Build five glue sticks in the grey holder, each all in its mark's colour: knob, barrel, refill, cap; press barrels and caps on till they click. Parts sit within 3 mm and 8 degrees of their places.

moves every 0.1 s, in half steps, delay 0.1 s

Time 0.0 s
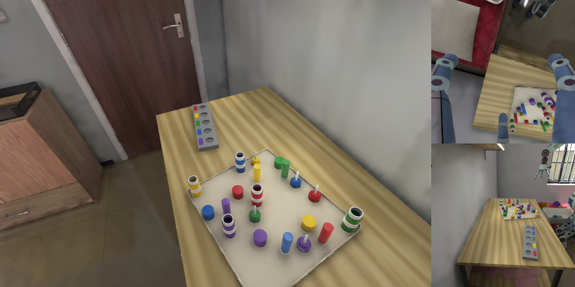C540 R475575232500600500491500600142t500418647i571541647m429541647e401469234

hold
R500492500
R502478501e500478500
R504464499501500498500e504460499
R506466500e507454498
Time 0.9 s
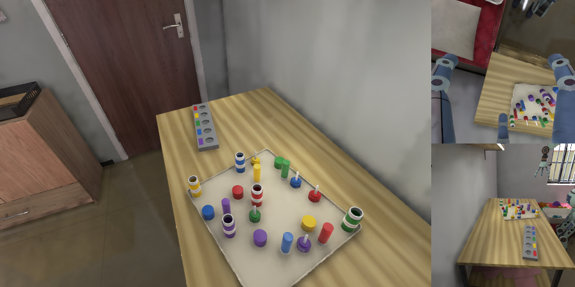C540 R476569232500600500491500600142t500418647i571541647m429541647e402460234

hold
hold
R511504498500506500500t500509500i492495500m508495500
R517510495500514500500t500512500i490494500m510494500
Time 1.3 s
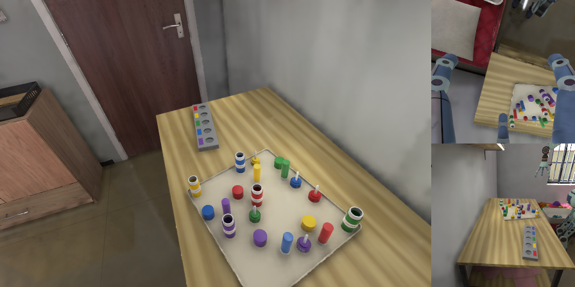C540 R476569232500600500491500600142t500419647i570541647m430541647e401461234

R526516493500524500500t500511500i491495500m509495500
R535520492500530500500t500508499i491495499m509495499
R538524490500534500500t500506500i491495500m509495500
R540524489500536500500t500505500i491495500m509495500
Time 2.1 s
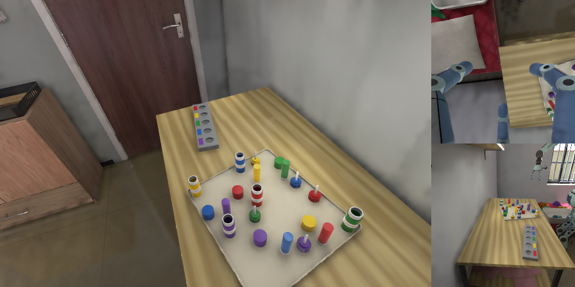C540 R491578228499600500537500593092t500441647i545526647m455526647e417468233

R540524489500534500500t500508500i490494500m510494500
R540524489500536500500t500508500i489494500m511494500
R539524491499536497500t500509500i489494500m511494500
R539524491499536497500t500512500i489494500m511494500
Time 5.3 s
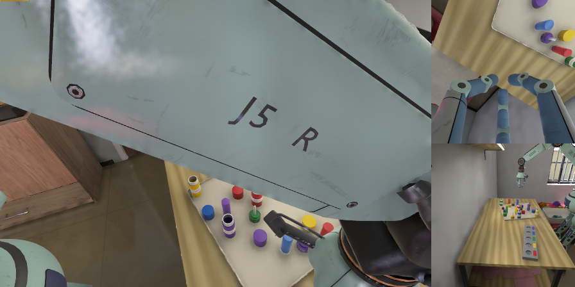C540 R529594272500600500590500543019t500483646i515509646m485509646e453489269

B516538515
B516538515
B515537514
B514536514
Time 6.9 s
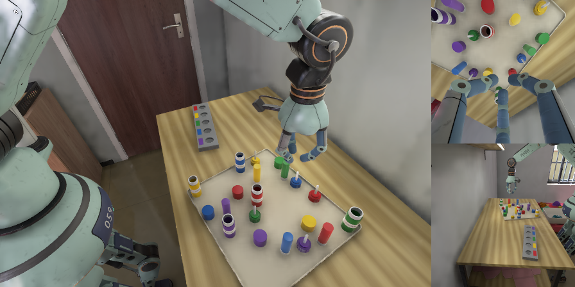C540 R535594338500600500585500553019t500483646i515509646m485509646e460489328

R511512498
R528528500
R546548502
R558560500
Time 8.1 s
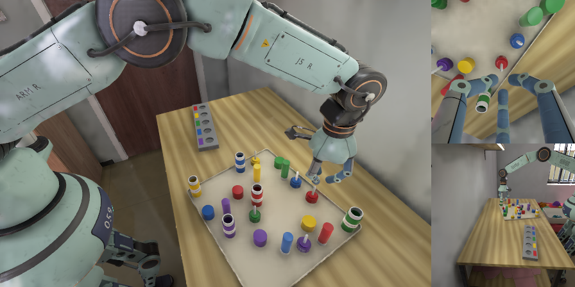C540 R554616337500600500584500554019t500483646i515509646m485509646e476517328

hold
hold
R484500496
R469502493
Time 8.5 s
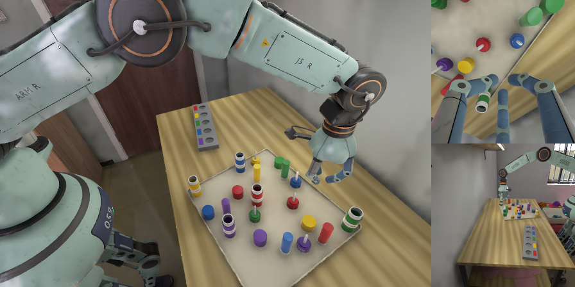C540 R554616337500600500584500554019t500483646i515509646m485509646e476517328

R451502488
R440502484
R447500487
R465500491
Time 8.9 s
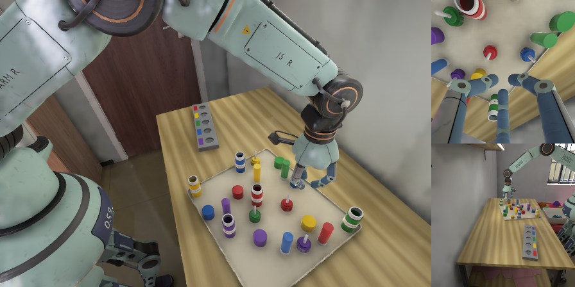C540 R543616334500600500584500554019t500483646i515509646m485509646e472506327

R484502496
hold
R500500500
hold
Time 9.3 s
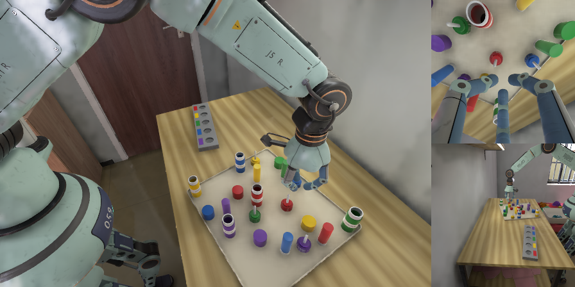C540 R540616334500600500584500554019t500483646i515509646m485509646e470503327

R496500499
R483502494
R469508491
R473528492
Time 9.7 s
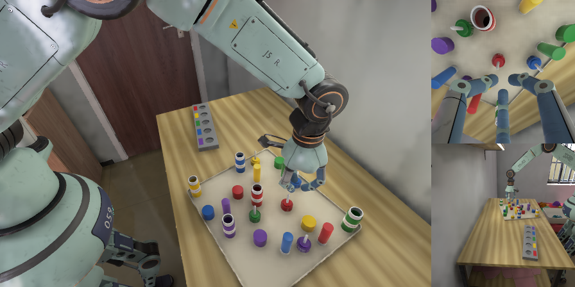C540 R537617333500600500584500554019t500483646i515509646m485509646e469502327

R482548496t500505500i497498500m504498500
R494552498
R500540500t500505500i496498500m504498500
R500522500t500505500i496498500m504498500
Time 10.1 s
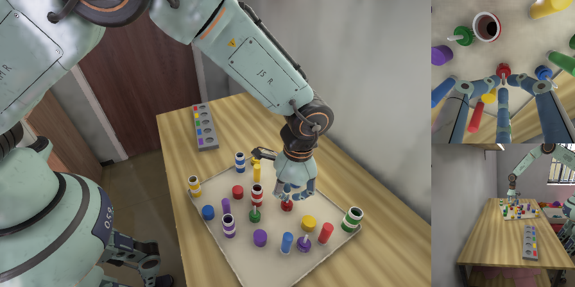C540 R534626332500600500584500554012t500487647i513508646m487507646e470504326

Rt500505500i496498500m504498500
Rt500505500i496498500m504498500
Rt500505500i496498500m504497500
Rt500500499i500499500m504497500
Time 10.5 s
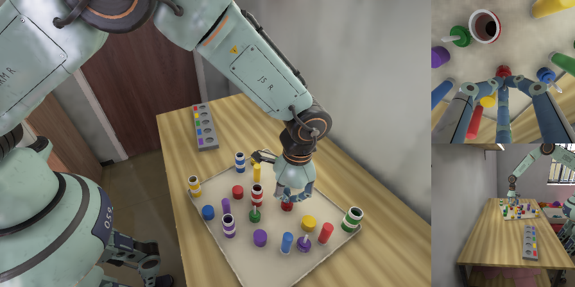C540 R534627332500600500584500554004t500492647i510506647m491505647e471505327

R500502500t500503498i496497498m503498498
Rt500506496i492495495m507496495
Rt500508496i491495495
R500490500t500507497
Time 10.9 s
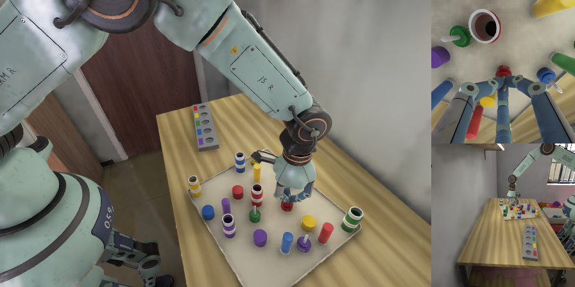C540 R534628332500600500584500554001t500492646i509505647m493504646e471505327

R500470500t500506497
R499442504
R497416508
R489410524
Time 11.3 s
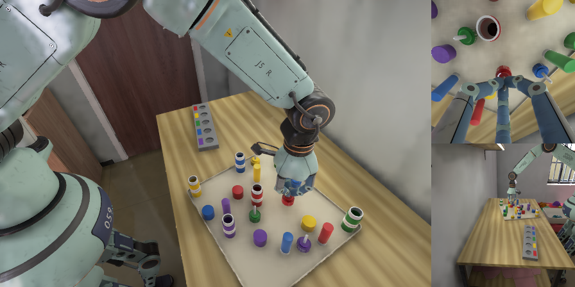C540 R534619333500600500584500554001t500493646i509505647m492504646e469501326

R476422549
R465448572t500507497i491494495m509495495
R459478587
R457500593
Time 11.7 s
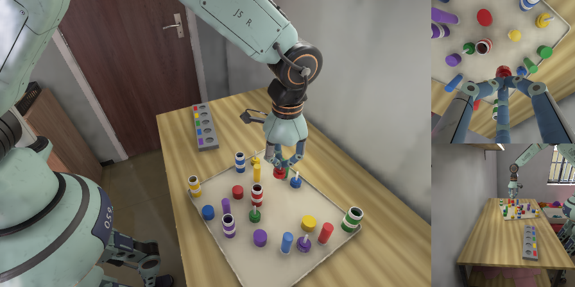C540 R528604345500600500584500554001t500493646i509505647m493504646e460490331

R457510595i491495494m508496495
R456512597
R456512597
R455512594
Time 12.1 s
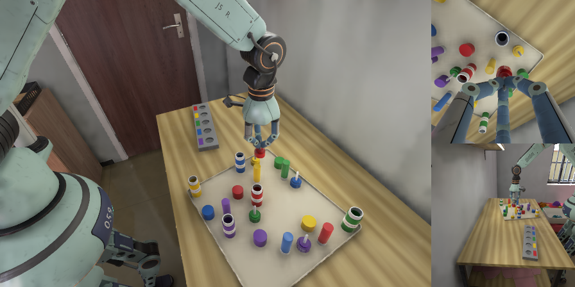C540 R518606365500600500584500554001t500493647i509505646m493504646e456488341

R454512596
R456512597
R456512597
R455510594t500507496i490494495m509495495
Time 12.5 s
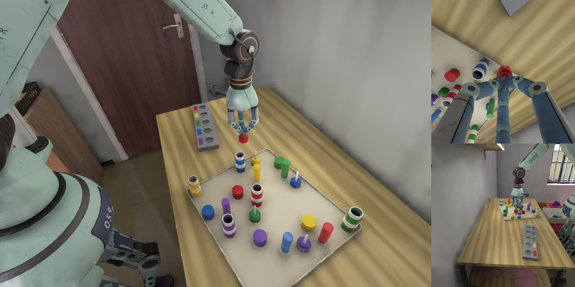C540 R508609387500600500584500554001t500493646i509505646m493505646e452489351

R455510594
R455512594
R455512594i490494494
R457510595
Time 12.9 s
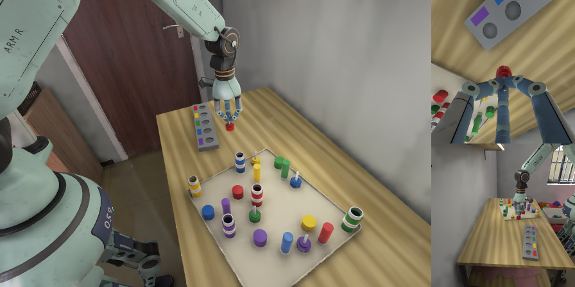C540 R498611407500600500584500554001t500494646i509505646m493505646e448492362

R457512595
R455512594
R455512594
R455512594
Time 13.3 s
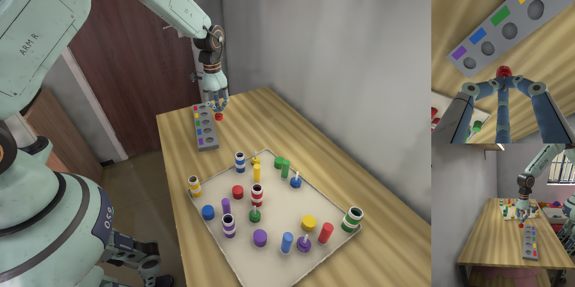C540 R488614428500600500584500554001t500493646i509505646m493505646e444498374

R454512596t500508496i489494493m510495494
R455512594
R455512594
R457512593
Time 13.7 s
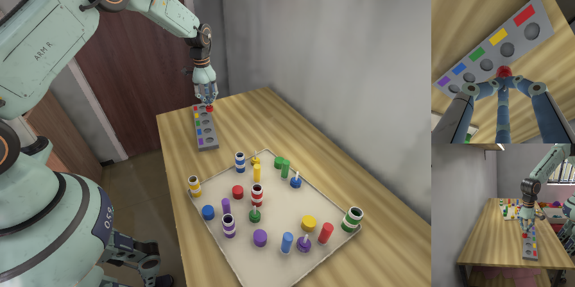C540 R478616449500600500584500554001t500494646i508505646m493505646e439507385

R459514589
R465514572
R478514547
R488512526
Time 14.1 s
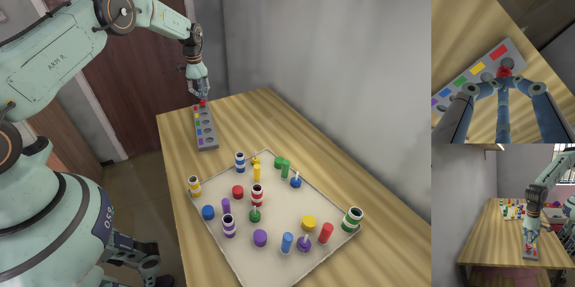C540 R470619467500600500584500554001t500494646i508505646m493505646e434521395

R496508511
R498502506
hold
hold
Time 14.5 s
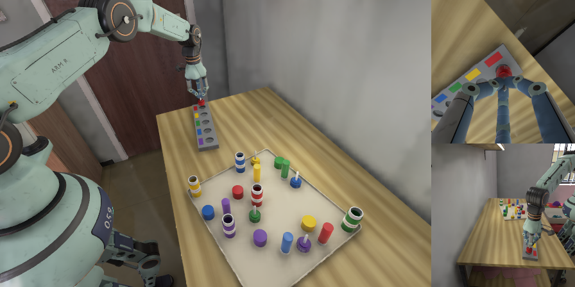C540 R469620469500600500584500554001t500494646i508505646m493505646e433525397

hold
R502510494
R503520491501500503500
R503520492
R503516497
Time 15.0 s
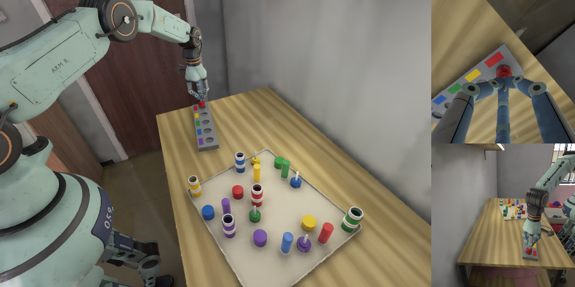C540 R469623468500600500584500554001t500494646i508505646m493505646e433525397

R500514500
R500512500t500506497i492495496m508496496
R500506500t500502499i497498499m503499499
Rt500499500i501501500m499501500
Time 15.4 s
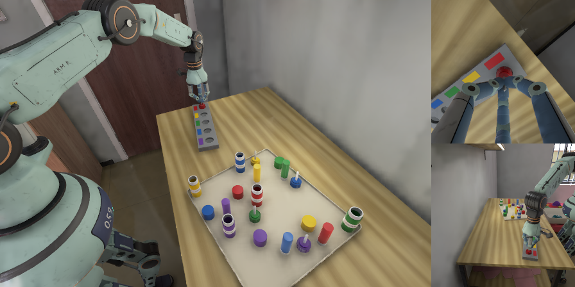C540 R469626468499600501584500554001t500494646i508505646m493505646e434527397

Rt500497500i503502500m497502500
Rt500495500i504502500m496502500
Rt500490500i508504500m492504500
Rt500492500i504502500m495503500
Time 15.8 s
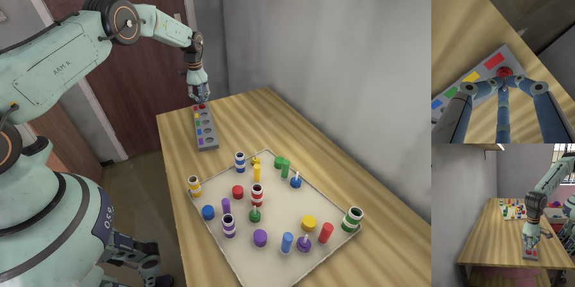C540 R469626468499600501584500554007t500490646i511507647m490506646e434527397

hold
hold
hold
R501480498
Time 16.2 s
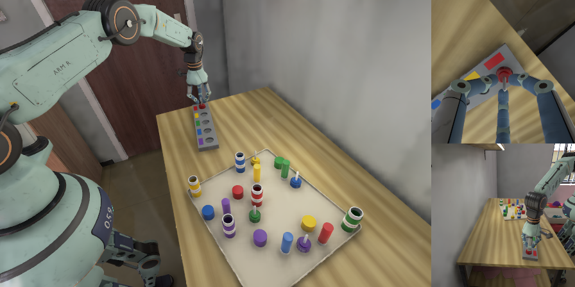C540 R469626468499600501584500554019t500482646i516509647m485509646e434527397

R505462491
R519454466500504500500
R533454440500508500500
R542468420500512500500
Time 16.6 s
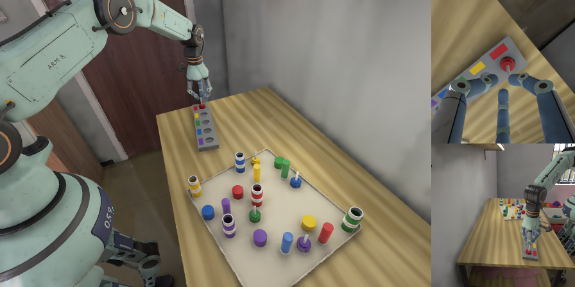C540 R472618463499600501585500552019t500482646i515509647m485509646e435521395

R546488410498518499500
R548498409498520499500
R548500409500518500500
R548502409499518502500
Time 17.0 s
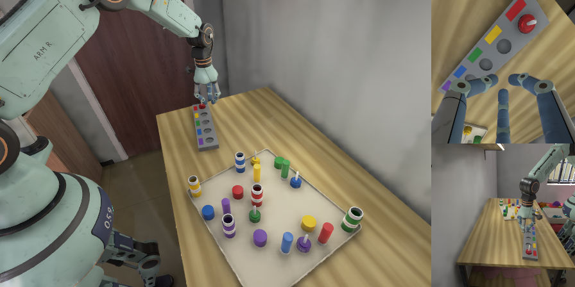C540 R482615443500600501591500540019t500482646i515509647m485509646e440507384

R548502409497520501500
R548502409498520499500
R549500407498520499500
R548500409498518499500
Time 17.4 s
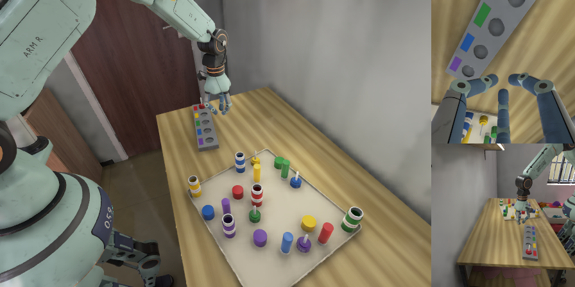C540 R493616423500600501596500526019t500482646i515509647m485509646e446500374

R548502409498518499500
R548500409498520499500
R548500409500520500500
R548502409500518500500
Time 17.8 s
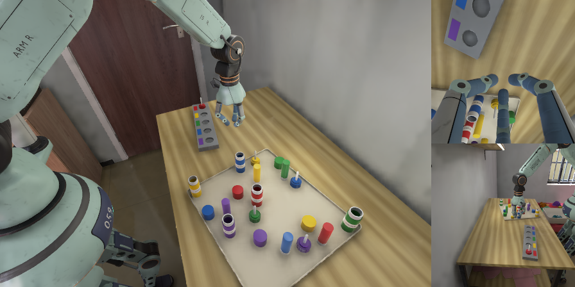C540 R504616403500600500599500512019t500482646i515509647m485509646e451497364

R548502409498518499500
R546502410498518499500
R544502416498514499500
R533500438498508499500
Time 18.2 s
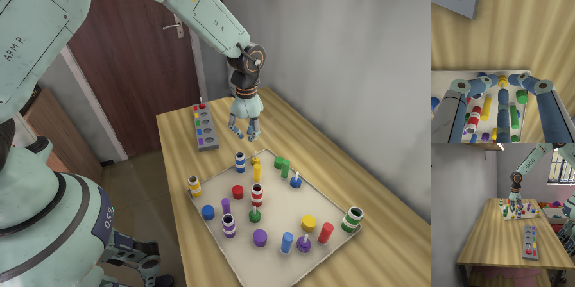C540 R514616383500600500600500498019t500482646i515509647m485509646e457496353

R521500459
R510500478500502500500
hold
hold
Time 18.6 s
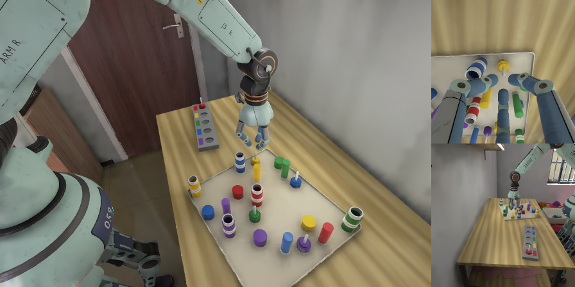C540 R518616375500600500600500496019t500482646i515509647m485509646e459496348

hold
hold
R500512500
R501526498
R501538498
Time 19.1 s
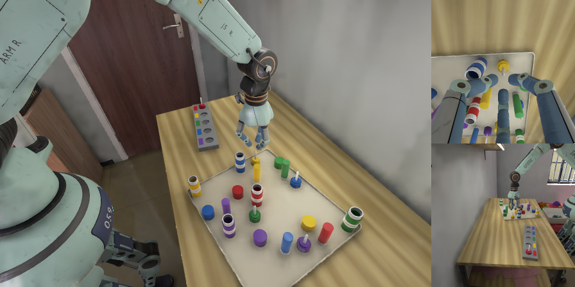C540 R518617375500600500600500495019t500482646i515509647m485509646e460496348

R501544498t500505500i496497500m504497500
R500538500
R500526500t500505500i496497500
R500514500t500505500i495497500m504498500
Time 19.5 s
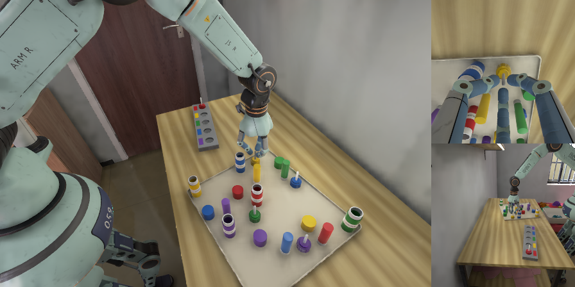C540 R518626375500600500600500495013t500486646i513507647m487507646e463502350

Rt500505500i495498500m504498500
Rt500505500i495497500m504498500
Rt500505500i497498500m504497500
Rt500502499i497498498m502499499
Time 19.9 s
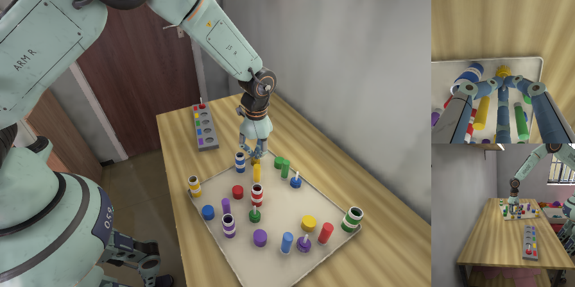C540 R518627375500600500600500495004t500491647i509505647m491505647e463503350

Rt500504497i492495495m506496496
R500498500t500507495i489493492m510494493
R496480505t500506496i492495495m507496495
R490464516t500506497
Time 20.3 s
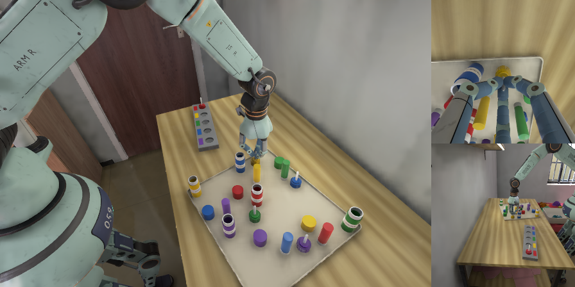C540 R518627375500600500600500495001t500492646i508504647m492504646e463502350

R473464545m507497496
R455474577
R447486593
R446494595
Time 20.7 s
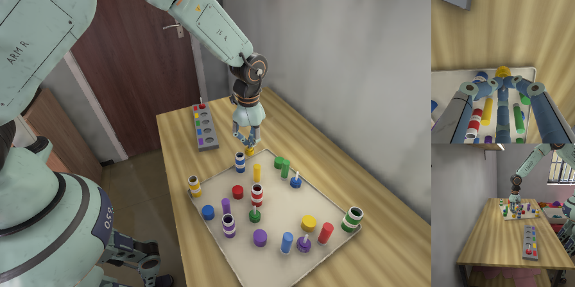C540 R512620385500600500600500495001t500492646i508504646m492505646e458497354

R443498596
R444498595
R443498596
R444498595
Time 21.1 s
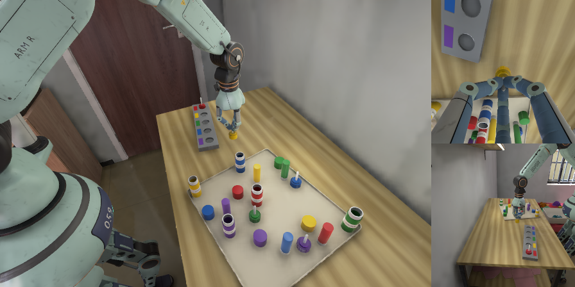C540 R500619406500600500600500495001t500492646i508504646m492505646e451498365

R443498596
R443498596
R444500595
R444500595
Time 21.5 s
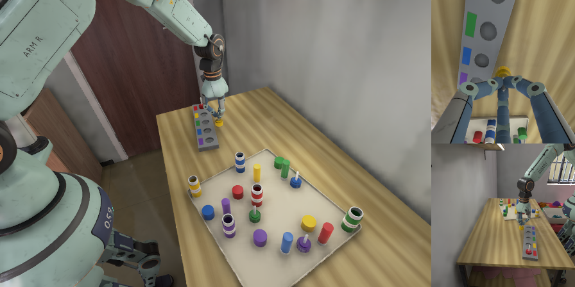C540 R487619427500600500600500495001t500492646i508504646m492505646e445501376

R445500593
R449502586
R462506563
R477510539
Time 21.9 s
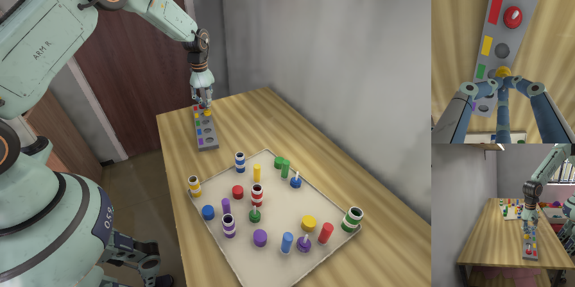C540 R475619447500600500600500495001t500492646i508504646m492505646e438508386

R489506519t500507497i491495495m508495496
R497504509
hold
Rt500506497i493496496m507496496
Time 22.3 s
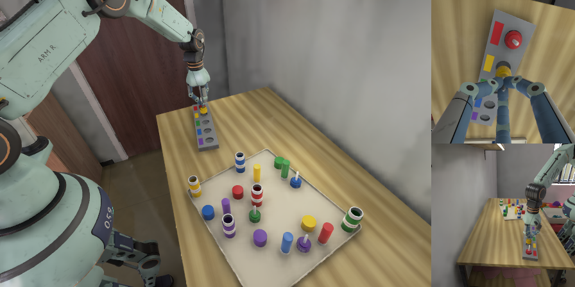C540 R472620453500600500600500495001t500492646i507504647m492504646e436511389

hold
hold
R498510499502500501500
R496520501
R497520501502500501500
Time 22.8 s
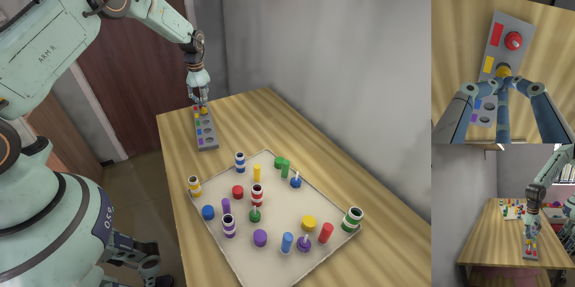C540 R472622453500600501600500495001t500492646i508505647m492505646e436511389

R499516502
R500514500
R500512500t500504498i494497497m505497497
R500506500t500501499i498499499m502499499
